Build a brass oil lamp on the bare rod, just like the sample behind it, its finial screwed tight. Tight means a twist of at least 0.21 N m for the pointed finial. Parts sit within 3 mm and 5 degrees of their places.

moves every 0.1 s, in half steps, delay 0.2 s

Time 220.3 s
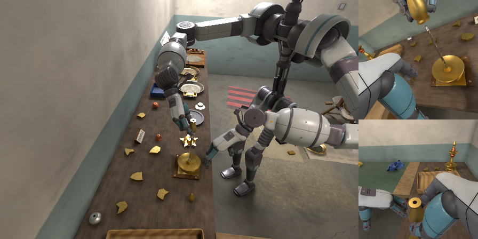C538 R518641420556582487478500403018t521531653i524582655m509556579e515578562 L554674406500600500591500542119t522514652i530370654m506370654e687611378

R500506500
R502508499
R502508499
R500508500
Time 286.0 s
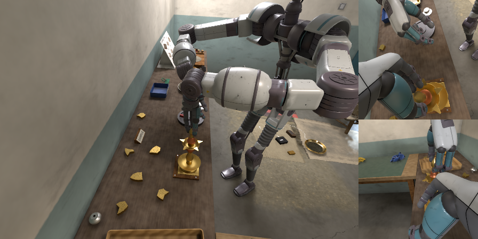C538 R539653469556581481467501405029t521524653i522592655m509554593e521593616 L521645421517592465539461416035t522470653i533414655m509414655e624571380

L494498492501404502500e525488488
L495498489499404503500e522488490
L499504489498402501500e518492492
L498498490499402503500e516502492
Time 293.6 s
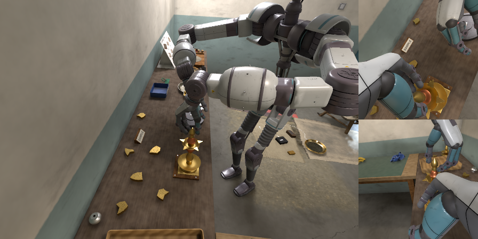C538 R539653469556581481467501405029t521524653i522592655m509554593e521593616 L520645421534593482581462456035t522470653i534414654m509415655e627566378

L500502491500406500500e513496494
L500500491498406501500e511506495
L502502490498406501500e507504497
L502500490500404500500e502500499
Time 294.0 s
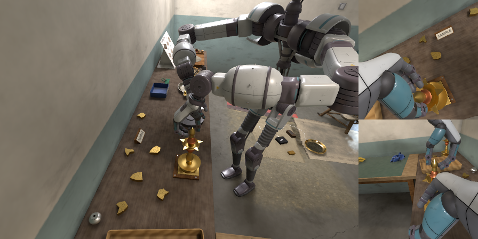C538 R539653469556581482467501405029t521524653i522592655m509554593e521593616 L520645420537592508590462520035t522470653i534414654m509415655e630566377

L505498491500400500500e496498502
L506500493499398498500e491498504
L508502494497398499500e484500508
L509502496499396498500e482504508
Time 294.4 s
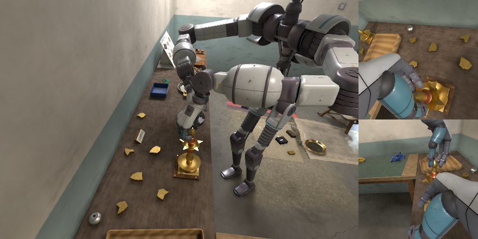C538 R539653469556581482468501405029t521524653i522592655m509554593e521593616 L521645419521592532553462576035t522470653i534414654m509415655e629566377

L510500498499394498500e478506510
L511500499499390498500e473510513
L510500502499388498500t499496500i500502501m500503500e474512514
L511502506501388497500t499494500i500504501m500506500e472514515
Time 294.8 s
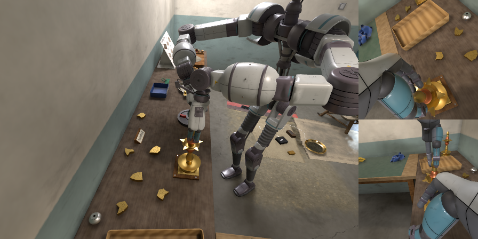C538 R539653469556581482468501405029t521524653i522592655m509554593e521593616 L521645418492592537482462591035t522470653i534414654m509415655e626567379

L508502507501404497500t500494500i500505500e475514514
L504504505500446496500t500498500i500507500m500506500
Lt501500500i500507500m500506500
Li500506500m500501500
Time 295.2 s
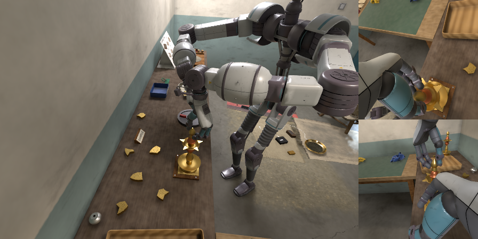C538 R539653469556581482468501405029t521524653i522592655m509554593e521593616 L522645419471593524430462561026t521466654i534420655m509421655e622570381

L500502500500504500500t501497499i500502499m500502499
L500500500500506500500t501490498i499503499m500504498
L497500499500518500500t501486497i499505498m500506498
L494500496500558500500t501487497
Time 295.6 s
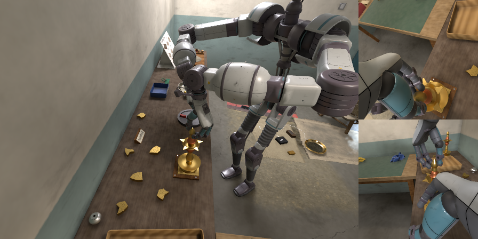C538 R539653469556581482468501405029t521524653i522592655m509554593e521593616 L522645419472593525431463562023t521467654i534423655m509423655e621570381

L491500495500594500500e517486490
L489500496500610500500e521482488
L488500499501612502500t501487497i499506498m499507497e525486488
L489500501501610502500t501485496i499507498e525490488
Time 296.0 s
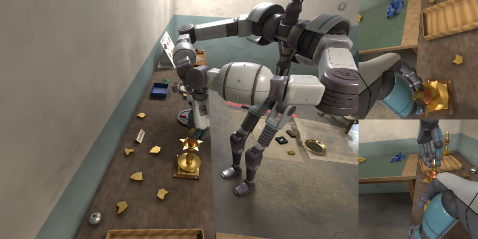C538 R539653469556581482468501405029t521524653i522592655m509554593e521593616 L522645419492593536478463590021t521465653i534424655m509423655e624567379

L490500502501608502500m500507497e524492489
L491500504501604502500e520498491
L492500506501602502500e515492493
L493500508501602502500e511486495
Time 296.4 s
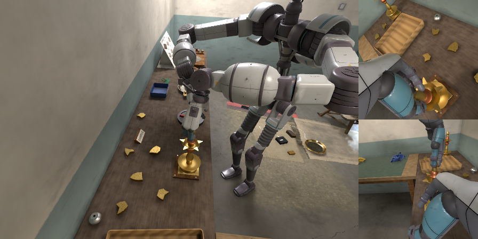C538 R539653469556581482468501405029t521524653i522592655m509554593e521593616 L521645419521593531550462578021t522465653i534424655m509423655e628566378

L493500510501600502500e507494497
L496500511501596502500e504504498
L498500510503594501500e500508500
L501500511503594501500e496508502
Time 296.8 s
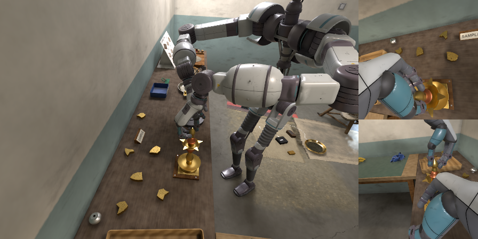C538 R539653469556581482468501405029t521524653i522592655m509554593e521593616 L520645420537593508590462523021t521465653i534424654m509423654e629564377

L501500511503596501500e491510504
L503500512500596500500e485512507
L505500511500598500500e482514508
L506500508500598500500e480514509
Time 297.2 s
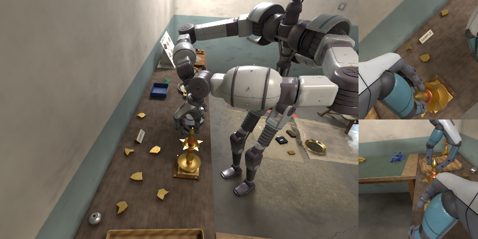C538 R539653469556581482468501405029t521524653i522592655m509554593e521593616 L521645420533593483583463458021t521465653i534425654m509423654e628566378

L508500507501598497500e478512510
L510500507499600498500e475510514
L511500506499604498500t500484496e475508514
L512500503499608498500e475506514
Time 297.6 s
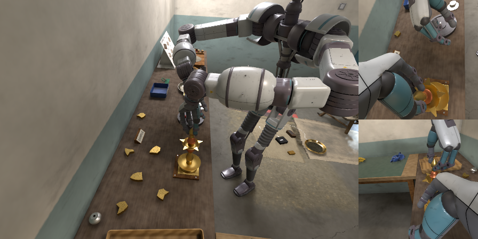C538 R539653469556581482467501405029t521524653i522592655m509554593e521593616 L521645421512593465532463413021t521465653i534425654m509423654e624569380

L513500500499610498500e475504514
L512500497499612498500e477500513
L511500495498616496500e481496511
L510500493497616497500e482488508
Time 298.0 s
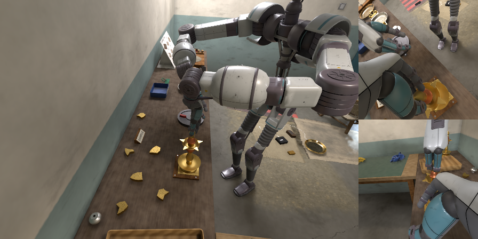C538 R539653469556581482468501405029t521524653i522592655m509554593e521592616 L522645420482593467458463417021t521465653i534424654m509423654e620569382

L507500492497614499500e487476506
L505500491497614499500e493476503
L504500489497616499500e498482501
L502500490497594499500e501488497
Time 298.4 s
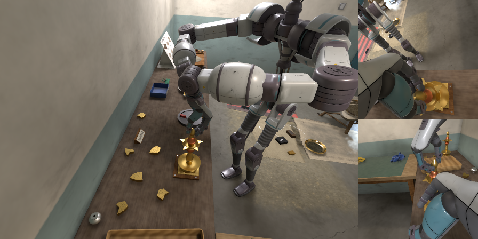C538 R539653469556581482468501405029t521524653i522592655m509554593e521592616 L522645420463593492410462478021t521465653i534424655m509423654e618566383

L500500496497548499500
L502500499497514499500
hold
hold
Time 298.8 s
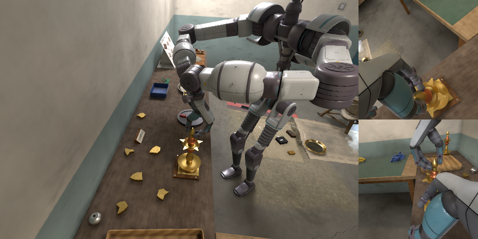C538 R539653469556581482467501405029t521524653i522592655m509554593e521593616 L522645419463593509409462518021t522465653i534424655m509423654e618564382

L502500499498498501500t499491498i499503499m500504499
Lt500499500i500501500m500501500
L502500499500498500500t500501500i500499500m500499500
L500500500500496500500
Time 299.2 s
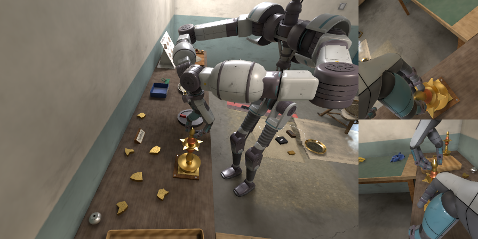C538 R539653469556581482467501405029t521524653i522592655m509554593e521593616 L523645419463593508409462518022t521466654i534424655m509423655e618564382

Lt500500499i500499500m500499500
L501500502500488500500i500498500m500498500
L502500504500448500500t500504500i500495500m500495500
L500500509500408500500t500506500i500491500m500492500e495510504
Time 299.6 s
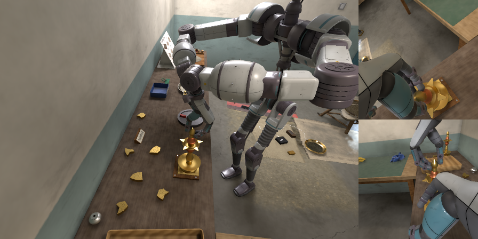C538 R539653469556581482468501405029t521524653i522592655m509554593e521593616 L523645419463593506408462513025t521468653i534422655m509421655e618565382

L499502512500390500500t500504500i499493500m500494500e495508504
L496498511502386499500t500501500e500508500
L493502510502384499500t500498500e507510497
L492502506502384499500e512508492
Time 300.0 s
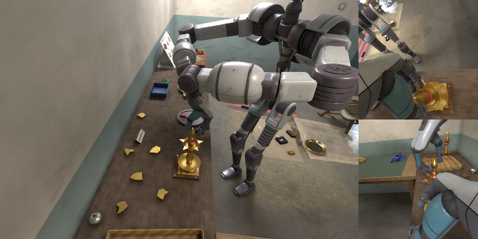C538 R539653469556581482468501405029t521524653i522592655m509554593e521592616 L523645420469593478424462447038t521472653i534414655m509414655e617567383

L491498504503386501500t500498500e517502490
L490500502501386502500e521500488
L489498501501390502500e523496487
L488498499501394502500e525494486
